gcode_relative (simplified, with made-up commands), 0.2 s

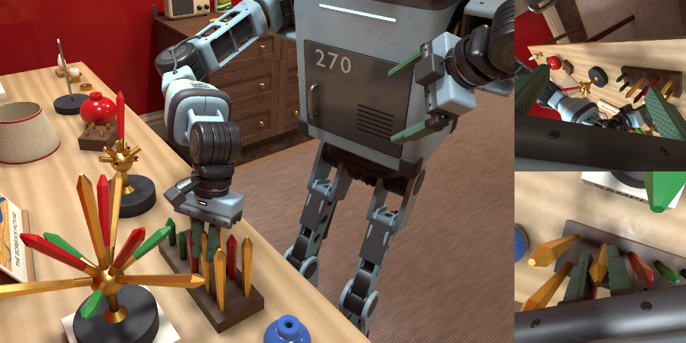R 541 -8 137, 25 7 -97, 28 -96 0, 17. L 276 187 401, -14 -69 -71, 64 48 -59, 110. Base. Camera 921 436 697, -64 -54 -55, -66 75 2

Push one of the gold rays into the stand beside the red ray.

T1 G91 G1 X0.6 Y0.7 Z19.7 A0.0 B0.0 C0.0 S0.0
